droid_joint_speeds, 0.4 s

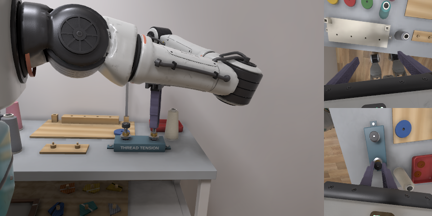R joints -16 79 30 111 -95 107 137, 336 -485 87, 0 0 -100, 86 -51 0, 24. L joints 112 24 -86 106 -67 97 -96, 369 53 208, 0 0 -100, 0 -100 0, 128. Torso joints 291. Base. Camera -343 -218 316, 89 -38 -24, -38 -92 6

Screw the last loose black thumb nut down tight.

[0.05, 0.00, -0.05, -0.01, 0.00, 0.01, 1.16, 0.72, 0.00, 0.00, 0.00, 0.00, 0.00, 0.00, 0.00, 0.00, 0.000, 0.000, 0.000, 0.000]
